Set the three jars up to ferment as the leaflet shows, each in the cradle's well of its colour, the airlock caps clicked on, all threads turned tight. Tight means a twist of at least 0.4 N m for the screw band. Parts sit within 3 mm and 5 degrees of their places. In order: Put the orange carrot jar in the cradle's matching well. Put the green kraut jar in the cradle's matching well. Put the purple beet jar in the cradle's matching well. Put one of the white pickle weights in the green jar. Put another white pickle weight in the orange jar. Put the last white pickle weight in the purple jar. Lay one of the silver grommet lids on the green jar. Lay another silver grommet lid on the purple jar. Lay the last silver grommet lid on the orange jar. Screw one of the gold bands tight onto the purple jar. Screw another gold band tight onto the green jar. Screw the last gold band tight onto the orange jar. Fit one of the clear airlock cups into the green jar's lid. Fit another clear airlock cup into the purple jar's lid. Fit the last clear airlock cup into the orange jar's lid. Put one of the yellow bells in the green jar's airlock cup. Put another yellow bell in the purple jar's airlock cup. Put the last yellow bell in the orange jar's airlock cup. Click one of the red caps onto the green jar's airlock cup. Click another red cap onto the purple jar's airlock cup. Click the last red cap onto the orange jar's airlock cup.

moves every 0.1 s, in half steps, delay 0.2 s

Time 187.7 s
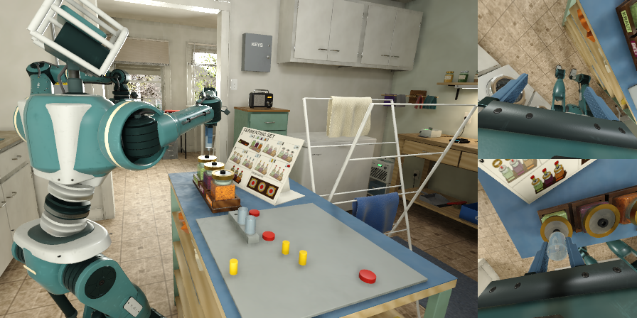C514 R470563569500600500537500407032e480518495 L383546548500600500587500451110e308492540

R500500500
hold
hold
hold
R498502500
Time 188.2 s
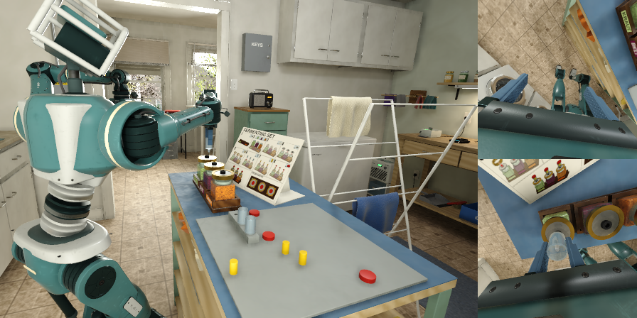C514 R470564570500600500537500407032e480519495 L383546548500600500587500451110e308492540

R496506498
R494510497
R494510497
R494508497
R494510499
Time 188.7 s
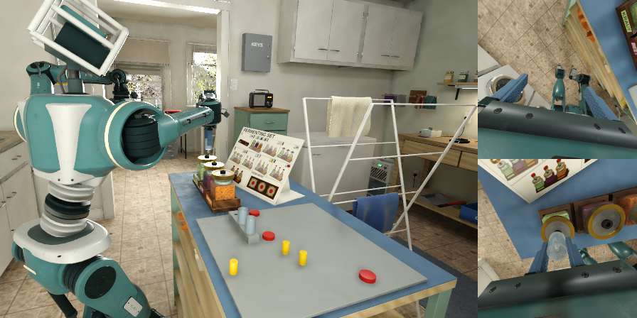C514 R469565569500600500537500407032e480520495 L383546548500600500587500451110e308492540

R496512498
R498512500
R500510500
R498512500
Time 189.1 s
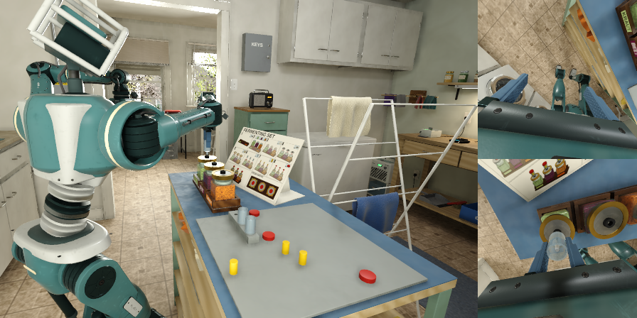C514 R468567569500600500537500407032e481521495 L383546548500600500587500451110e308492540

R498512500
R500512500
R500512498
R500512498
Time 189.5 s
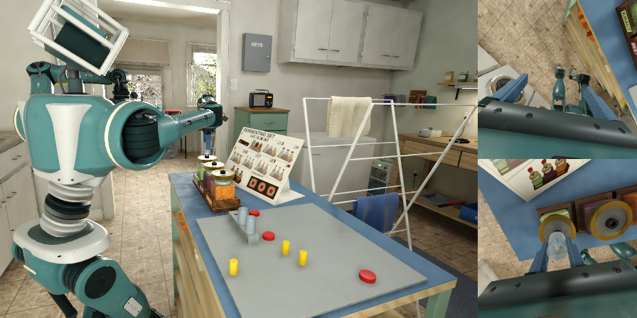C514 R468570569500600500537500407032e482522494 L383546548500600500587500451110e308492540

R500512500
R500512500
R500510500
hold
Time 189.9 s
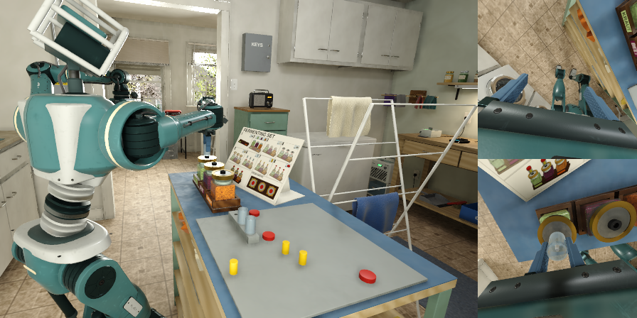C514 R468572569500600500537501407032e482524494 L383546548500600500587500451110e308492540

hold
R500502500500500500520
R500500500
hold
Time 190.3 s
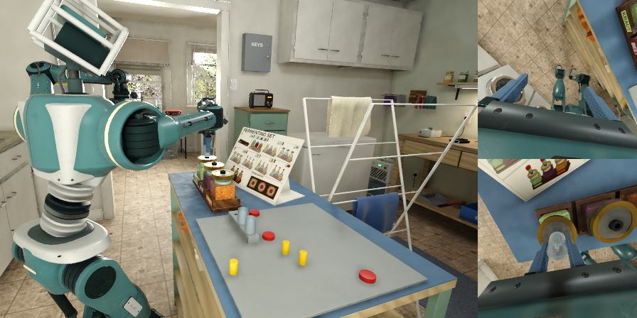C514 R468573569500600501537501407032e482524494 L383546548500600500587500451110e308492540

R502492500
R500472500
R500452498
R503440490
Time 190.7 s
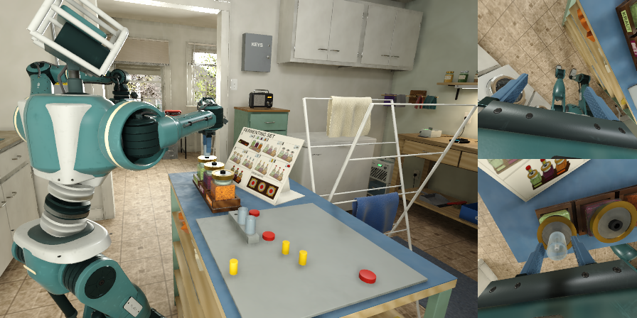C514 R468572569500600500537501407052e482524494 L383546548500600500587500451110e308492540

R510440475500496500500
R521454446500492500500
R533472419498490500500
R543490396498488500500
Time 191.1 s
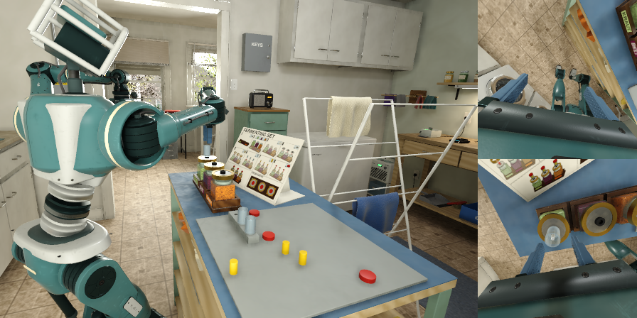C514 R470559563500600501540501408052e488517490 L383546548500600500587500451110e308492540

R546502383498486502500
R547512377498484502500
R549518377498484500500
R549522377498482500500e564512382
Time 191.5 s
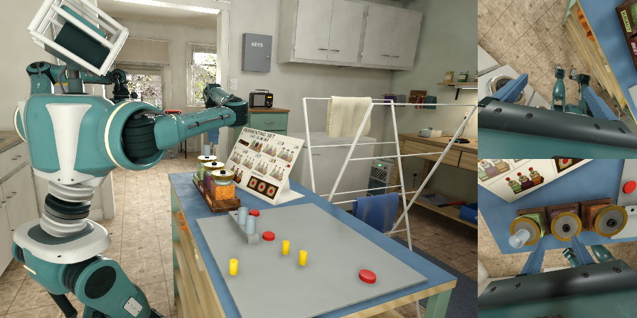C514 R479558543500600501548501412052e503517476 L383546548500600500587500451110e308492541

R547526377498482502500e553516377
R547530379498482502500
R547534379498482500500
R547536379498482500500
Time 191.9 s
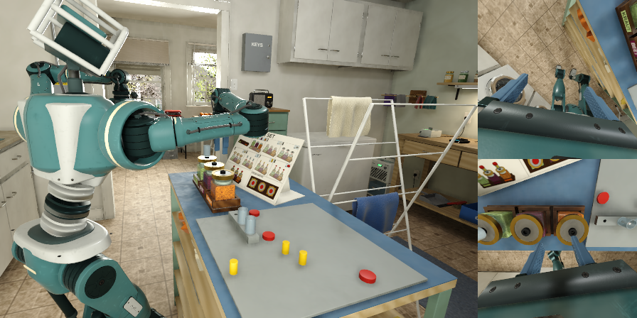C514 R491563514500600501560501420052e519522444 L383546548500600500587500451110e308492541

R547536381498482500500
R547540381498482500500
R546544383498482500500
R544548388500484500500
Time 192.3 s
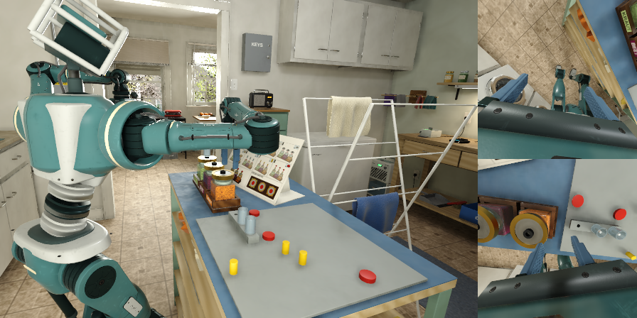C514 R500570492500600501569500427052e521526423 L383546548500600500587500451110e308492541

R541552396500486500500
R534554415498488500500
R524554438498492500500
R515548465500496500500
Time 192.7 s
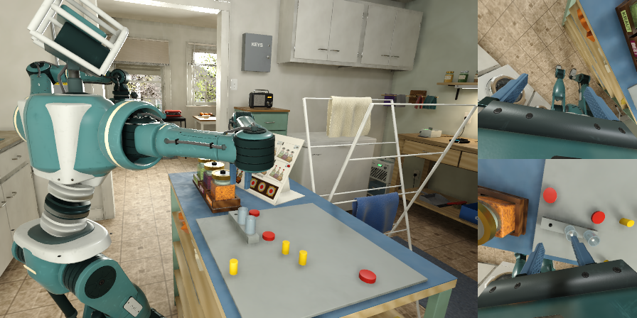C514 R510582468500600501577500436052e513530391 L383546548500600500587500451110e308492541

R507538485500498500500
R502522498
hold
R500500500
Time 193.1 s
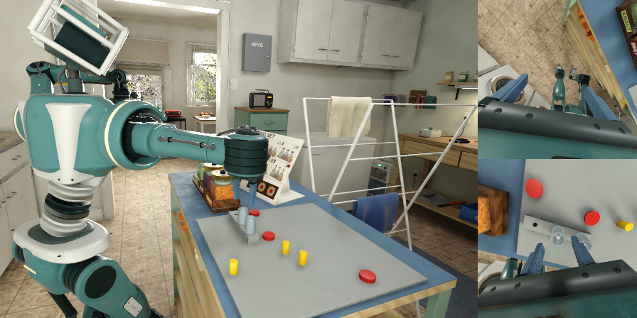C514 R512589463500600501579501438052e510530387 L383546548500600500587500451110e308492541

hold
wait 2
R498514498
R497530494
R497538494
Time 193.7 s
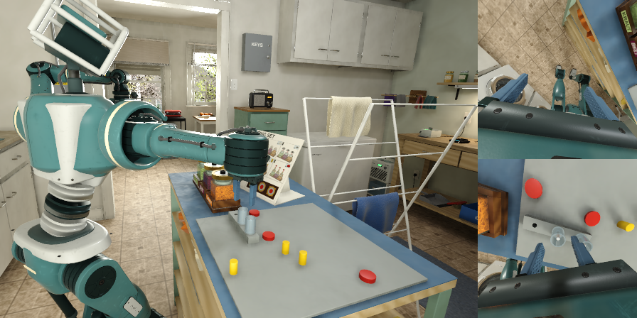C514 R512590463500600501579501438052e510530387 L383546548500600500587500451110e308492541

R500538496
R500534498
R500528500
R500522500
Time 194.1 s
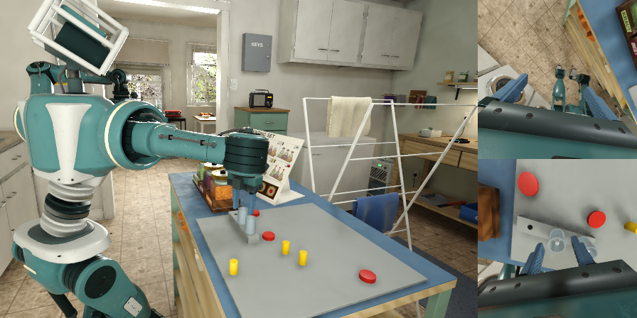C514 R511598462499600500579501438052e510530387 L383546548500600500587500451110e308492541

R500516500
R500508500500500498500
hold
hold
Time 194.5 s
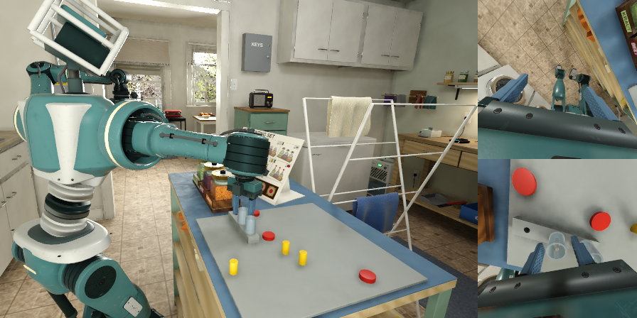C514 R511602462499600501579501438052e510530387 L383546548500600500587500451110e308492541

hold
R502500500500500500460
R502500500500500500460
R500500500500500500460
hold
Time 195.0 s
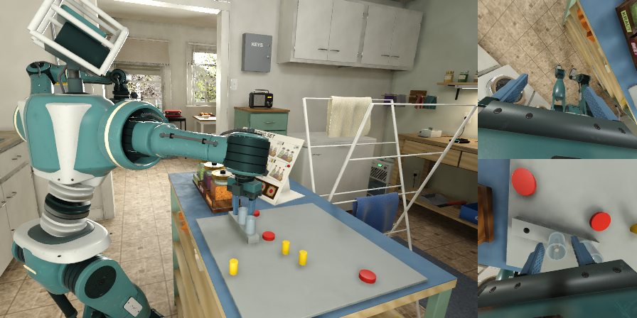C514 R511602462500600500579500438052e510530388 L383546548500600500587500451110e308492541

hold
R500500500500500500460
R500500500500500500466
hold
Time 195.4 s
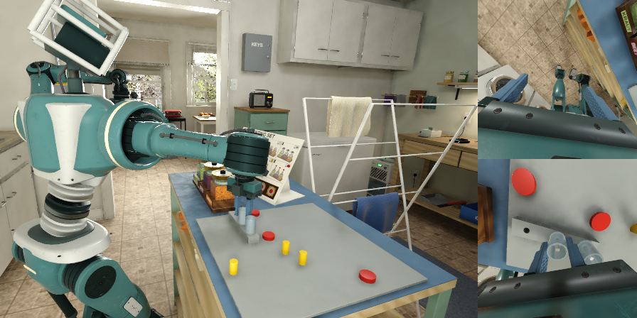C514 R511602462500600500579500438033e510530388 L383546548500600500587500451110e308492541

R500486500
R500462500
R498436504500502502500
R495414511500506502500
